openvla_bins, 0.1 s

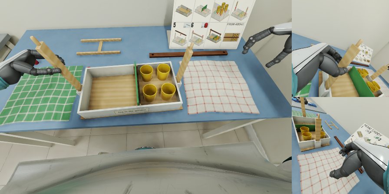R 397 -143 406, -27 63 72, -63 -69 37, 70, tips 15 4 124, 21 89 125, 4 90 125. L -287 -104 374, 95 5 32, 11 88 -46, 24, tips 16 -25 124, 19 -64 125, 6 -64 125. Base. Camera 492, 0 -47 -88

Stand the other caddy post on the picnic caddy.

128 128 128 128 128 128 187 128 128 128 128 128 128 128 128 128 128 129 129 128 128 128 23 128 128 128 128 128 128 128 128 128 128 128 128
